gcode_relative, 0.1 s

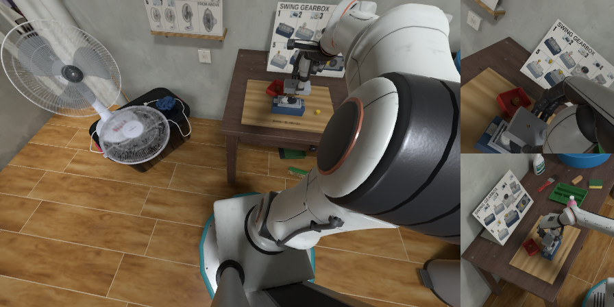R 539 -213 872, 1 -1 -100, 95 -31 1, 51, tips 21 30 177, 34 102 178, 9 102 178, -14 60 80, -31 59 72. Camera 7 146 1307, 50 -8 -86, -15 -99 0

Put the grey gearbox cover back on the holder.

G91 G1 X-0.4 Y1.6 Z-10.4 A0.0 B0.0 C0.0 S36.5
